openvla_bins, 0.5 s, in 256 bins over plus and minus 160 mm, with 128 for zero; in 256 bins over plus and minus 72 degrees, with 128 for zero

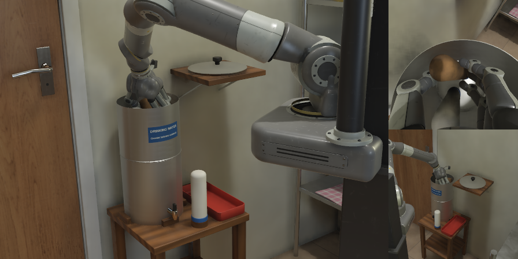R -147 -55 1791, 9 67 74, 92 22 -31, 62, tips 0 -41 179, 30 21 179, 0 44 178, -30 27 178. Base. Camera 1356, -3 -95 -32

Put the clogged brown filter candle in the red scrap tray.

130 130 117 136 145 138 101 128 128 128 128 128 128 128 128 128 128 128 128 128 128 128
